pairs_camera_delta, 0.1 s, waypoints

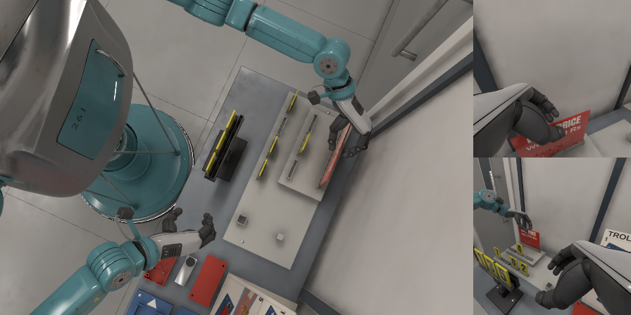R -95 126 1040, 14 -43 89, 97 25 -3, 45, tips 15 17 125, 21 77 125, 4 76 125. L 241 -20 1128, -24 69 69, -91 -41 9, 20, tips 15 -29 125, 21 -64 126, 4 -64 125. Base. Camera 2100, 1 -16 -99

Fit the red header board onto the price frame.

R: position x=+0 y=+0 z=+0 rotation rx=+0.1 ry=+0.1 rz=+0.8 thumb thumb_x=+0 thumb_y=+0 thumb_z=+0 | L: position x=+0 y=+3 z=+14 rotation rx=+0.1 ry=+0.2 rz=-0.3 grip=-3 thumb thumb_x=+0 thumb_y=-1 thumb_z=+0 index index_x=+0 index_y=+2 index_z=-1 middle middle_x=+0 middle_y=+1 middle_z=+0 | base forward=+0 left=+0 turn_left=+0.0
